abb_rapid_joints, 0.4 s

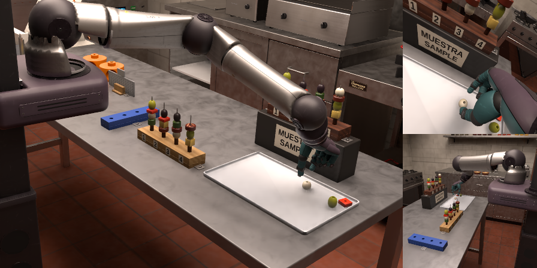R joints 11 96 -73 66 127 82 -89, 576 -324 64, -3 21 -98, 99 11 -1, 19, tips 15 23 124, 15 71 126, 6 43 74, -10 40 66, -21 39 60. Torso joints 856. Base. Camera -319 -1090 657, 54 74 -41, 82 -57 5
MoveAbsJ [11.4,96.4,-73.2,66.1,127.3,82.4,-89.2], vmax, fine, tool0;
g_MoveTo 19.1;
Set_thumb [15.0,22.8,124.5];
Set_index [15.2,70.6,125.7];
Set_middle [5.8,43.2,73.8];
Set_ring [-9.9,39.9,65.7];
Set_little [-21.5,38.7,59.8];
Set_torso [856.2];
Set_base [0.0,0.0,0.0];

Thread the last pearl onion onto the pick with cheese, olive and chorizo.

MoveAbsJ [12.7,97.4,-72.6,63.6,127.8,80.8,-89.1], vmax, fine, tool0;
g_MoveTo 19.3;
Set_thumb [14.8,22.3,124.5];
Set_index [15.0,70.3,125.7];
Set_middle [5.7,43.4,74.2];
Set_little [-21.3,38.6,59.9];
Set_base [-0.1,0.1,0.0];
